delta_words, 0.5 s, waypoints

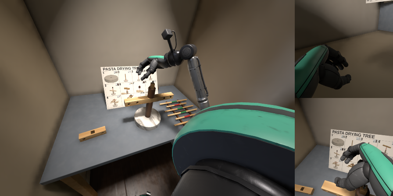R -9 198 447, -62 76 -18, -36 -6 93, 45, tips 15 17 125, 23 77 125, 6 77 126, -10 40 66, -21 39 59. L -336 -142 221, -76 64 -8, -3 -15 -99, 20, tips 15 -30 125, 21 -64 125, 4 -64 125, -12 -65 122, -28 -67 109. Base. Head -45 31. Camera 531, 6 60 80, 99 -10 0

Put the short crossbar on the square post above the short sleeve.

R left 152 down 116 near 61 tipaway 3 ccw 3 tipright 8 open 2t500499500i500501500m500501500r500500499l500500501 L right 0 open 1t500501500i500499500m500500500l500500500 B500500500
